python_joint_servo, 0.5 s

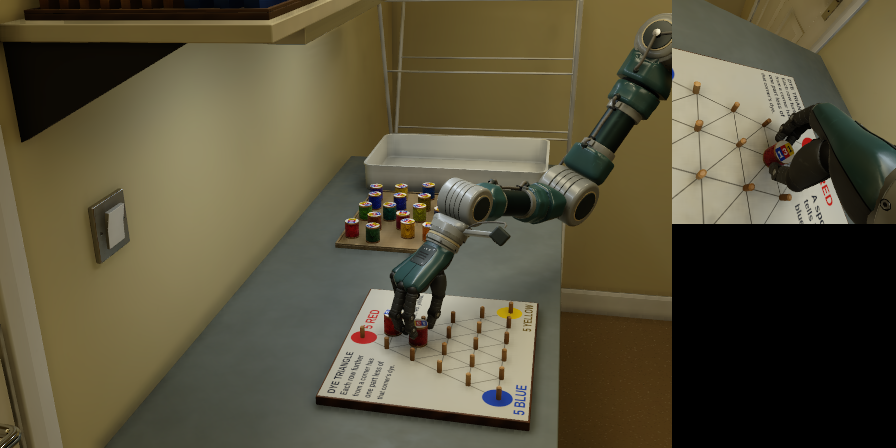R joints 31 15 -3 76 10 -67 7, 677 -263 51, 5 -1 -100, 99 -14 5, 29, tips 15 25 124, 24 68 125, 6 69 125, -10 43 56, -22 41 51. Torso joints 792. Base. Camera 1589 512 708, -64 -68 -37, -72 69 -4
arm.servo_j([0.542, 0.257, -0.054, 1.320, 0.169, -1.164, 0.130])
arm.gripper.move(0.029)
arm.move_thumb(0.015, 0.025, 0.124)
arm.move_index(0.024, 0.068, 0.125)
arm.move_middle(0.006, 0.069, 0.125)
arm.move_ring(-0.010, 0.043, 0.056)
arm.move_little(-0.022, 0.041, 0.051)
torso.move(0.792)
base.move(0.000, 0.000, 0.000)

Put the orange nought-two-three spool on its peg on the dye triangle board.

arm.servo_j([0.507, 0.325, 0.006, 1.560, 0.208, -1.378, 0.144])
arm.gripper.move(0.038)
arm.move_thumb(0.015, 0.021, 0.124)
arm.move_index(0.024, 0.073, 0.125)
arm.move_middle(0.006, 0.074, 0.125)
arm.move_ring(-0.010, 0.041, 0.062)
arm.move_little(-0.021, 0.040, 0.056)
